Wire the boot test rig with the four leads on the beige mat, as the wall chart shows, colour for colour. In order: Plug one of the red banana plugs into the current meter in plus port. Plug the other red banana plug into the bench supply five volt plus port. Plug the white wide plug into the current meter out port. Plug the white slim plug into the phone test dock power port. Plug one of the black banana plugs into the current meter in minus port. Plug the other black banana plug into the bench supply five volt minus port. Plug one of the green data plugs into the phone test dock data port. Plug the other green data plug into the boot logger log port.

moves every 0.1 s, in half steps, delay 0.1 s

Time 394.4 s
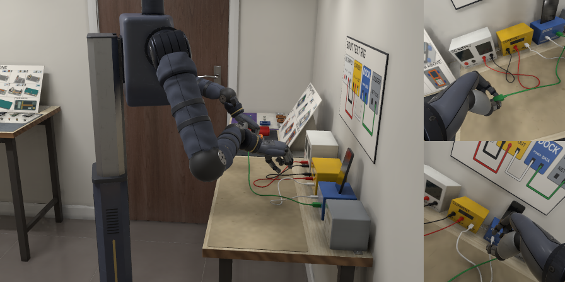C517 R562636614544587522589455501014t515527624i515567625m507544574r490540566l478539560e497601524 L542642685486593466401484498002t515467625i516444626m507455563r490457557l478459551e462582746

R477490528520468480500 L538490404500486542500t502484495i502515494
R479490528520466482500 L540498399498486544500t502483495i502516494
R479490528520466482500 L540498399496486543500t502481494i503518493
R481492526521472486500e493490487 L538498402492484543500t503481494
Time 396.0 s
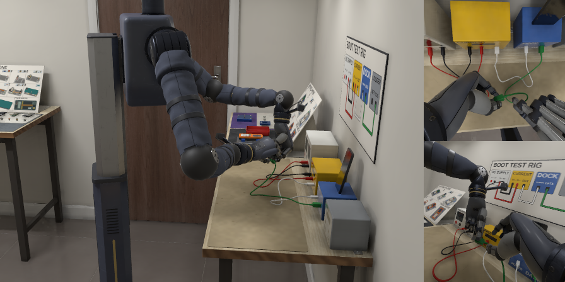C517 R554632626545567559573435519014t515527624i515567625m507544574r490540566l478539560e493597518 L558639638441561448436425484002t515467625i517444626m507455563r490457557l479459552e504591705

R499508512498504498500
R500514520498506498500 L500500502
R500516524498506496500
R502516524496504496500
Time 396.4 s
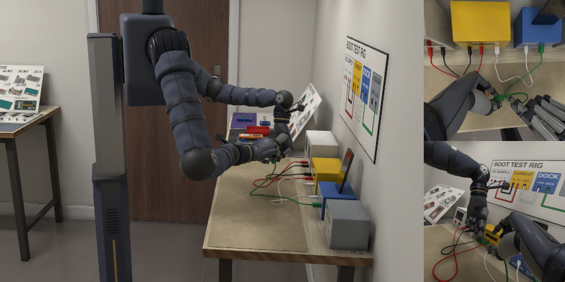C517 R554634628547567557573434518014t515527624i515567625m507544574r490540566l478539560e492600521 L558639638441561448436425484002t515467625i517444626m507455563r490457557l479459552e504591705

R504516520498504498500
R506512516
R505510510
R505506506
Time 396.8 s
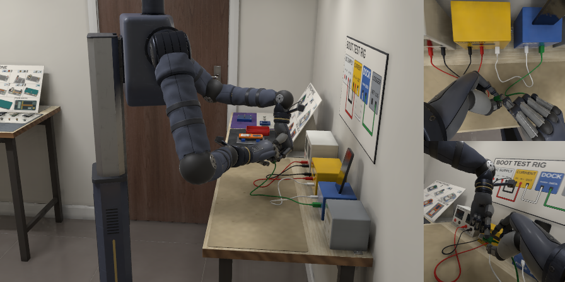C517 R555637633550567555572433517014t515527624i515567625m507544574r490540566l478539560e492604527 L558639638441561448436425484002t515467625i517444626m507455563r490457557l479459552e504591705

hold
hold
hold
Rt500505500i500495500
hold
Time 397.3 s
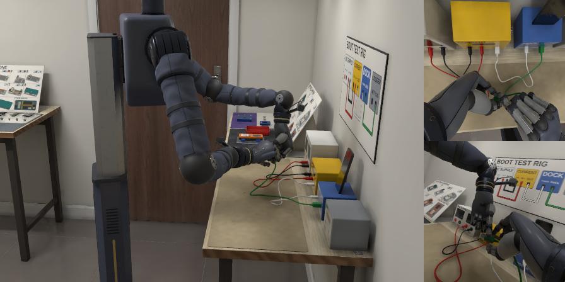C517 R556638633550567555572433517013t515527624i515567625m507544574r490540566l478539560e492604527 L558639638441561448436425484002t515467625i517444626m507455563r490457557l479459552e504591705

Ri500495500
Rt500504500i500494500
Rt500503500
Rt500503500i501494500
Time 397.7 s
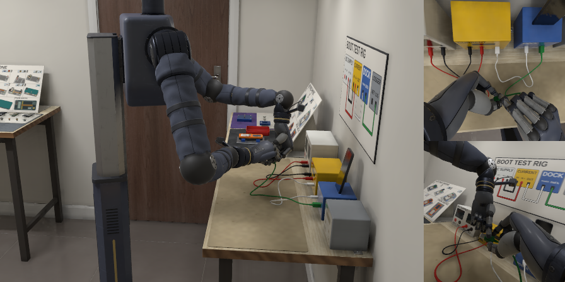C517 R556638633550567555572433517005t515532624i515561626m507544574r490540566l478539560e492604527 L558639638441561448436425484002t515467625i517444626m507455563r490457557l479459552e504591705

Rt500503499i501495498
Rt501512496i502487495m500500498r500500498l501500498
Rt502520493i504480491m500500497r500500497
Rt502522492i504478491m500500497l501500497
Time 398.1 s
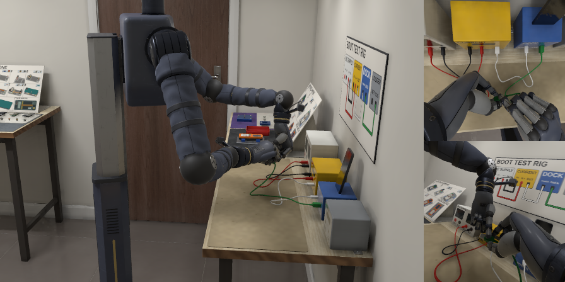C517 R556638633550567555572433517003t515533624i516558625m507544573r490540565l479539559e492604527 L558639638441561448436425484002t515467625i517444626m507455563r490457557l479459552e504591705

Rm500500497r500500497
Ri502477490m500500497r500500497l501500498
Rt503520492m500500497l501501498
Rm500500497r500500497l500500498
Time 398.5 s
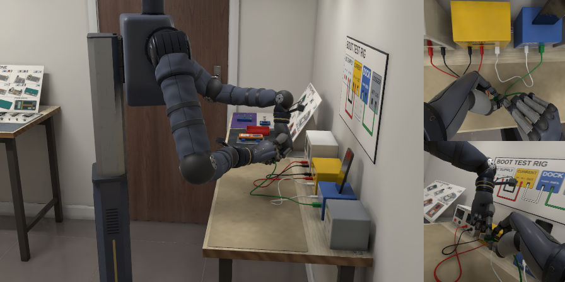C517 R556638633550567555572433517002t515534624i516558625m507544569r490540561l479539556e492604527 L558639638441561448436425484002t515467625i517444626m507455563r490457557l479459552e504591705

hold
Ri504478490m500500497r500501497l500500498 Lt501495499i500505498
Lt500499500i500501500
Rm500500497r500501498l500501498 Lt500502500i500498500
